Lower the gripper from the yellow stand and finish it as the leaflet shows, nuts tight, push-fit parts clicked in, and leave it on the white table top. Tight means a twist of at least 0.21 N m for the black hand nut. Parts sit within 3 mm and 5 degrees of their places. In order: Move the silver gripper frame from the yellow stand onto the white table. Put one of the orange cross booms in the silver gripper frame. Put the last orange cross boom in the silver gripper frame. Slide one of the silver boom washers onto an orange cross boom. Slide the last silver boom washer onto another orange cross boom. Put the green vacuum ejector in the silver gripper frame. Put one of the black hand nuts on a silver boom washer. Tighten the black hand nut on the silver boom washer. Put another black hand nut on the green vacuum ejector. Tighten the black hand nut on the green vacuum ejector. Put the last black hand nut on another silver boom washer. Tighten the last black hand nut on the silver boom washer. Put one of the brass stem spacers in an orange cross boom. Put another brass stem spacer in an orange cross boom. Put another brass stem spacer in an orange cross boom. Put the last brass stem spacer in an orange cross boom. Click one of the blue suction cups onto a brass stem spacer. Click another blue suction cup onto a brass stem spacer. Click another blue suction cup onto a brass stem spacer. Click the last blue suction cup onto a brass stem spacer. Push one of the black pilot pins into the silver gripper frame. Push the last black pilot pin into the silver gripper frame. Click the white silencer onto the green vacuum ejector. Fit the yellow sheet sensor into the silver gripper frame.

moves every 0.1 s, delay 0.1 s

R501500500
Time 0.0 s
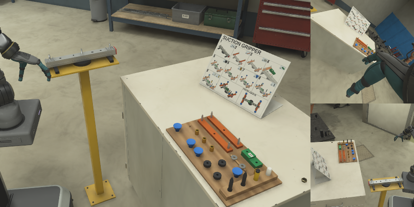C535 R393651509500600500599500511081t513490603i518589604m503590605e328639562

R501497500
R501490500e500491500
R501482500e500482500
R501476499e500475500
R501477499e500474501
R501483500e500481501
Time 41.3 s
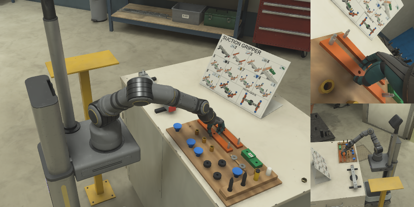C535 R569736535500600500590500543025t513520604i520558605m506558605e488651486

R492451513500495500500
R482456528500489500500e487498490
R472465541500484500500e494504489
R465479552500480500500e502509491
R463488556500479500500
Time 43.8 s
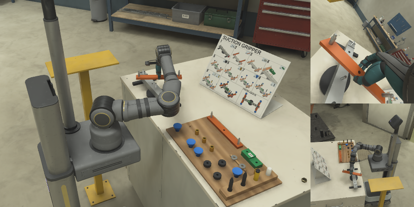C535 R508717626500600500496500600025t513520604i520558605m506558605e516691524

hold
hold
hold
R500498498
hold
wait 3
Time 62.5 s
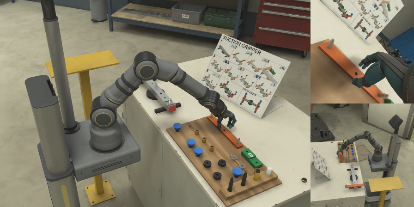C535 R581736542499600500590501543039t513513605i520565606m505566605e494646521

R500508499
hold
hold
Rt500504500i500495500m500497500
Rt500506500i500493500m500495500
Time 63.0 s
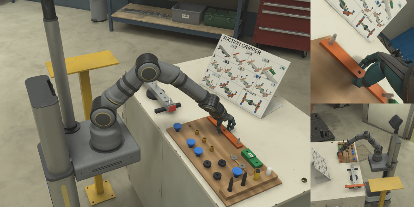C535 R581738542499600500590501543039t513514605i520565606m505565605e495647520

Ri500493500m500495500
Rt500505500i500493500m500495500
Rt500505500i500498500m500495500
Rt500500499i500499499m500495500
Rt500504499i500494499m500499500
Rt501511497i499491498m500496498
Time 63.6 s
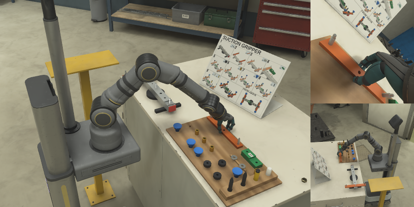C535 R581738542500600500590501543027t513518605i521557606m505558606e495647520

Rt501518496i499489497m500494497
Rt502519495i498489497m500493497
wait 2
R499487501501499499500
R497473502501496499500
R491461507500491500500
R484457511500485500500
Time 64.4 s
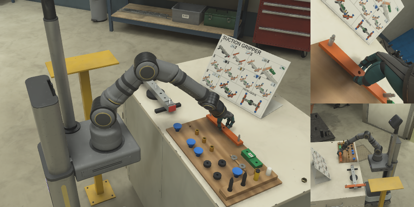C535 R580732543500600500588500547025t513520604i520557606m505557605e492644520

R479462516500480500500
R476469517500478500500
R474478519500477500500
R472484521500477500500
R470489522500476500500
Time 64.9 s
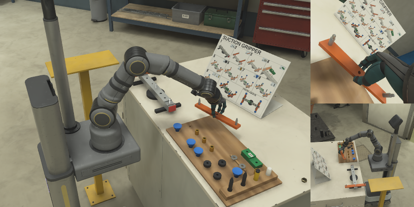C535 R570719550500600500570500572025t513520604i520557606m505557605e484638518

R469493523500476501500
R468496523500477501500
R468497524500477501500
R468498524500477500500
R468498524500477500500
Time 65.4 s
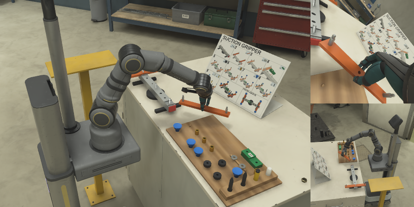C535 R556717560500600500541500591025t513520604i520557606m505557605e480636518

R468498524501477500500
R468498524501477501500
R468497523500477501500
R468498524500477501500
R468498524500476500500
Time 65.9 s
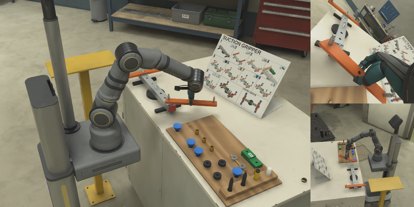C535 R542717571500600500507500600025t513520604i520557606m505557605e478635519

R468498524500476500500
R468497524500477500500
R468497523500477501500
R468498523500477501500
R470500522500478500500
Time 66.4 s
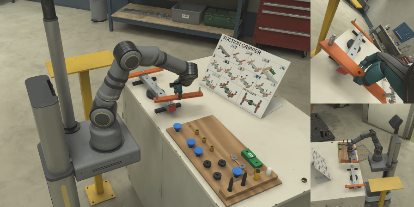C535 R528716581500600500472500596025t513520604i520557606m505557605e477635522

R477505518500483500500
R485510511500489500500
R492509505
hold
hold
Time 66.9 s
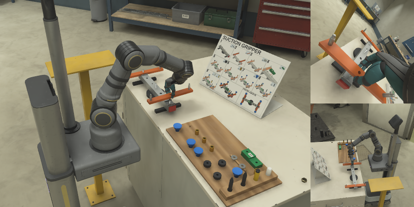C535 R521719586500600500457500590025t513520604i520557606m505557605e479636523

hold
hold
R501499500
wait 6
R500503500500500502500
R500506500
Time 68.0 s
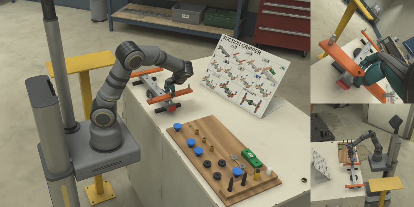C535 R521720586500600500457500590025t513520604i520557606m505557605e479636523

R500509500500499502500
R501510500
R501513500
R501515500
R500514499
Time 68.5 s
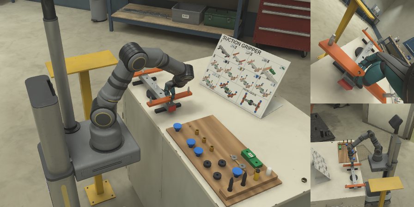C535 R521725586498600500456499590025t513520604i520557606m505557605e483638524

R500511499
R500506499
R500503500
hold
hold
Rt501514497i499492498m500495499
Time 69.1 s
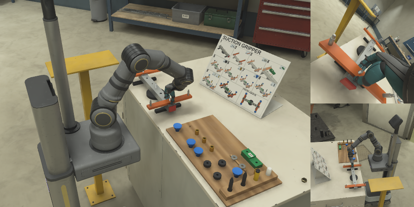C535 R521728586498600500456499590025t513519605i520557606m505557605e484639524

Rt500505499i500497499m500498499
Rt500499500i500501500m500501500
Rt500499500i500502500m500502500
Rt500499500i500503500m500502500
Rt500499500i500503500m500503500
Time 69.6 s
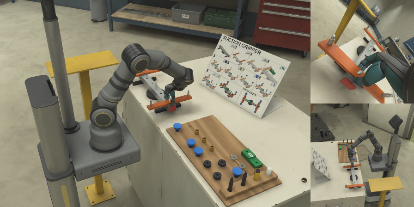C535 R521728586498600500456499590029t512517605i520558606m505558604e484639524

Rt500495500i500507500m500507501
Rm500508501
hold
Rt501500500i500501500m500501500
Rt500501500
hold
Rt500501500
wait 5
R507498502t500499500i500501500m500501500
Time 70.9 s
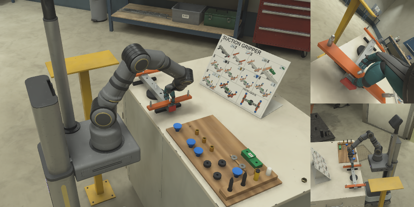C535 R521728587498600500456499590039t513514605i520565606m505565605e484639524

R515497505
R522497509500499499500
R523499510
R519503508500499498500
R513507505
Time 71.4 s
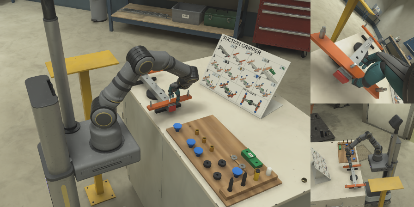C535 R528728590499600500455500589040t513513605i520566606m505566605e490643526

R506507502
hold
hold
Rt500503500i500497500m500497500
Rt500506500i500494500m500495500
Rm500495500
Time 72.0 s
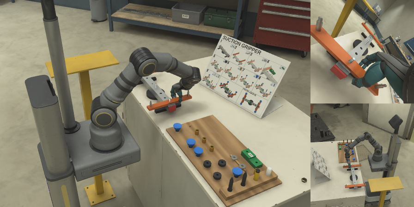C535 R530730590500600500455500589037t513514605i520564606m505564605e491644527

Rt500505500i500494500m500495500
Rt500505500i500494500m500495500
Rt500505500i500499500m500495500
Rt500505499i499497499m500499499
Rt501513497i499493498m500495498
Rt502520494i499489497m499491497
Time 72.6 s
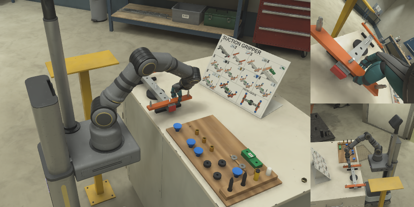C535 R530730590500600500455500589025t513521605i520558605m505558605e491644527

Rt502522493i499488497m499490497
Rt502522492i498487496m499489496
Rt502522493
hold
Ri499487497
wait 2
R501499499501502500500
R501500498501503500500
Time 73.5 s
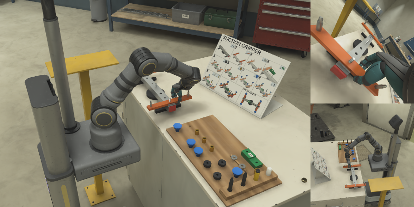C535 R530730590500600500456500590024t513520605i520557606m505558605e491644526

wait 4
Rt501517495i499491497m500492497
Rt500506499i500497499m500497499
Rt500499500i500501500m500501500
Rt500499500i500501500m500501500
Rt500498500i500501500m500502500
Rt500498500i500502500m500502500
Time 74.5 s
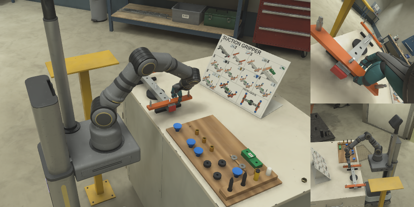C535 R530730590500600501458499591029t512518605i521560606m505560605e491644526

Rt500494500i500506500m500505500
R501499500t500495500m500505500
Rt500497500i499503500m500502500
hold
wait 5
R501488498500501500500
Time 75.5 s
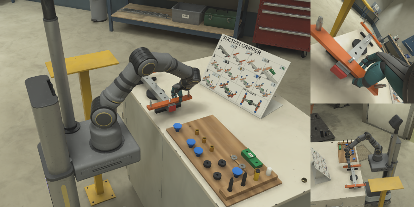C535 R530730590500600501457499591038t512514605i520565606m505564605e491644526

R503476495500502500500t501503500i500497500m500498500
R510468483500505500500t501507499i500497499m500497499
R518470469500510500500t500502500i500498500m500498500
R526480455500514500500
R530490447500516500500
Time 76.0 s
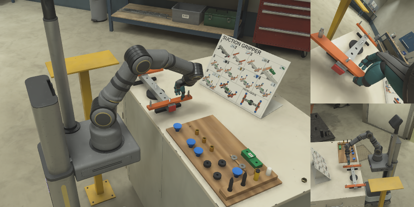C535 R535719582500600501467499594033t513517605i520563606m505562605e485639522

R532497443499517500500
R533499442500518501500
R533500442500518501500
R534500442500518500500
R534500442499518500500
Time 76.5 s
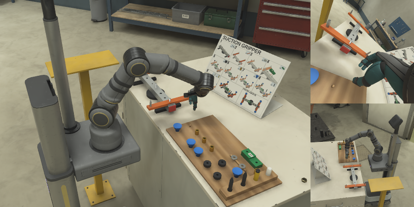C535 R550718557500600501493499600033t512516605i520563606m505562605e485639515

R533500442499518500500
R533500442499518500500
R533500442500518500500
R533500442500518500500
R533501442500518500500
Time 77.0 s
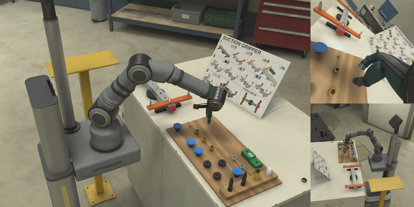C535 R564718532499600500520500598033t512516605i520563606m505562605e490643508

R533501442499517499500
R533503443499518499500
R532511444499518499500
R530521448500518500500
R525528456500517500500
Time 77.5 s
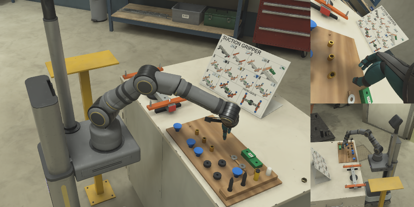C535 R578722508499600500545500589033t512516605i520563606m505562605e497651501

R520531465500514500500
R513529478500510499500
R507525488
R503516496e505506501
hold
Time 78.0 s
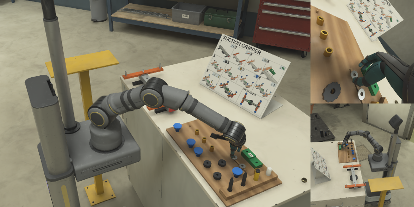C535 R584733498500600501557500582033t512516605i520563606m505562605e502659497

hold
hold
hold
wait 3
R500505500
R500510500
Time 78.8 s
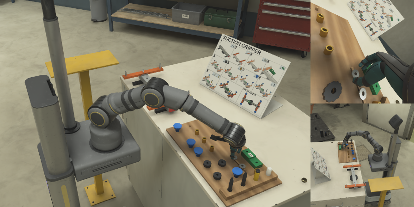C535 R584734498500600500557500582033t512516605i520563606m505562605e502659497

R500512500
R501511500
R501507500
hold
R500501500
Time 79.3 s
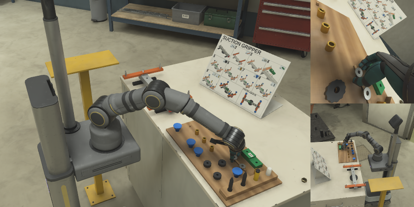C535 R584738498500600500557500582033t512516605i520563606m505562605e503661497

Rt500503500i500496500m500497500
Rt500505500i500494500m500495500
Rt500505500i500494500m500495500
Rt500505500i500494500m500495500
Rt500505500i500494500m500495500
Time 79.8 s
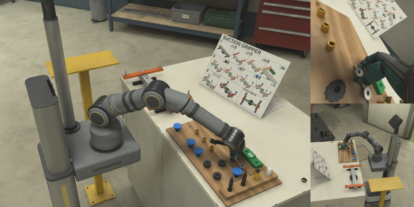C535 R584738498500600500557500582023t513521605i520556606m505556605e503661497

Rt500500499i500499500m500495500
Rt500504499i500497499m500499499
Rt501510497i499495498m500498498
Rt502516496i499493498m500496498
Ri499492498m500495498
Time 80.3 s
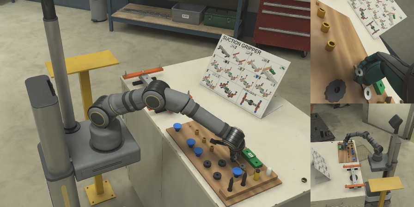C535 R584738498500600500557500582020t513522604i520555606m505555605e503661497

hold
Rm500494498
hold
hold
R499487502
R497473506499499500500
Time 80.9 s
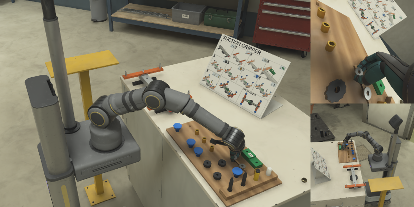C535 R584737498500600500557500582019t513523604i520555606m505554605e503661497

R490460517499496500500
R483454529500492500500
R475458542500490501500
R470466550500489501500
R467479556500488501500
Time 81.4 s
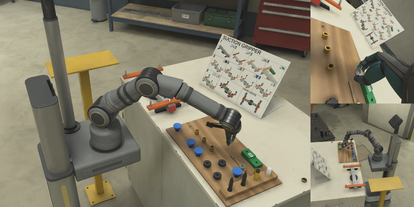C535 R576721511500600500548500588019t513523604i520555606m505554605e495648503

R465490558500488500500
R464496559501489500500
R464498559501489501500
R464498560500489501500
R464499560500489501500
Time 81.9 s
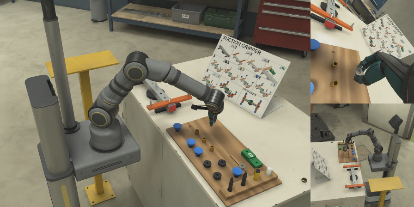C535 R561718536500600500532500595019t513523604i520555606m505554605e484638511

R464499560500489500500
R464499559500489501500
R465498559500489501500
R464498559501489501500
R464498559501489500500
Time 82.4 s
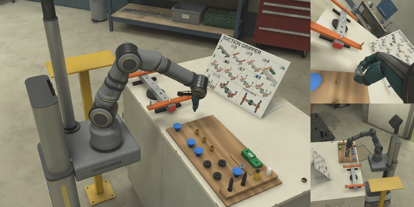C535 R545717562500600499517501599019t513523604i520555606m505554605e477634518

R464498559501489500500
R465499559500489500500
R465499559500489500500
R465498559500489500500
R465498559501489500500
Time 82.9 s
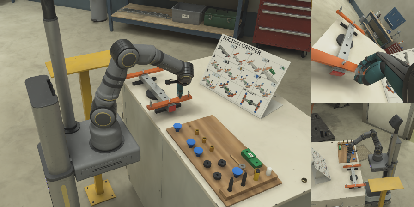C535 R529717587500600499500501600019t513523604i520555606m505554605e474634524

R464498559501489500500
R464498559501489501500
R465498559500489500500
R465498559500489500500
R465498559500490500500
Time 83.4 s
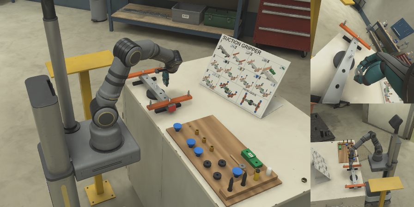C535 R514716613500600499483501599019t513523604i520555606m505554605e477636532

R464498559501490500500
R464498559501490500500
R464498559501489500500
R465498559501489500500
R465499558501489500500
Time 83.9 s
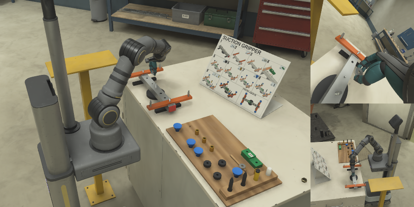C535 R498715639500600499468501595019t513523604i520555606m505554605e481644547

R468499553501490500500
R472500546501492500500
R481506532501494500500i498491497m500495498
R488511520
R495510509
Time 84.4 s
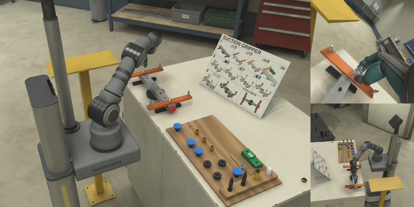C535 R487717657500600499457501590019t513523604i520555606m505554605e480655561

hold
hold
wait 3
R501499498
hold
hold
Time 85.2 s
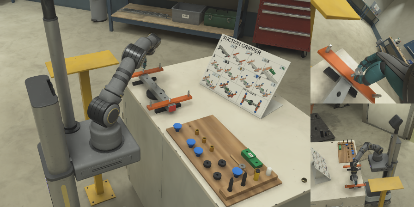C535 R486719658500600500457500590019t513522604i520555606m505554605e480656562

hold
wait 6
R501504499500500502500
R502509499499500503500
R502511499499500504500
R501511500
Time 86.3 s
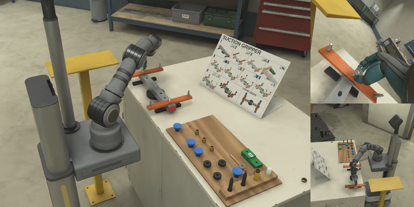C535 R486721658497600499457500590019t513522604i520555606m505554605e481658562

R501510500
R501510499
R501510498
R500509499
R501506499
